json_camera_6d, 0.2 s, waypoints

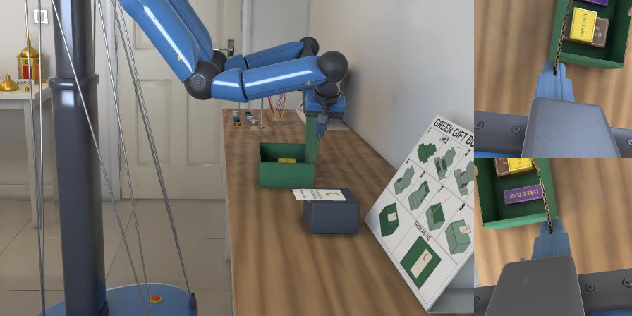R 221 -74 1502, -3 64 77, 100 5 -1, 2. L 228 -160 1810, -5 94 -33, -100 -5 1, 2. Base. Camera 1304, 2 -96 -27
{"right": {"position": [0.221, -0.074, 1.502], "rotation": [0.042, -0.771, 0.636, 0.999, 0.049, -0.007], "gripper": 0.002}, "left": {"position": [0.228, -0.160, 1.810], "rotation": [0.006, -0.332, -0.943, -0.999, -0.047, 0.010], "gripper": 0.002}, "base": [0.000, 0.000, 0.000]}

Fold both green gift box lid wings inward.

{"right": {"position": [0.216, -0.074, 1.503], "rotation": [0.101, -0.768, 0.632, 0.994, 0.056, -0.091], "gripper": 0.000}, "left": {"position": [0.223, -0.158, 1.810], "rotation": [0.062, -0.333, -0.941, -0.998, -0.012, -0.061], "gripper": 0.000}, "base": [0.000, 0.000, 0.000]}
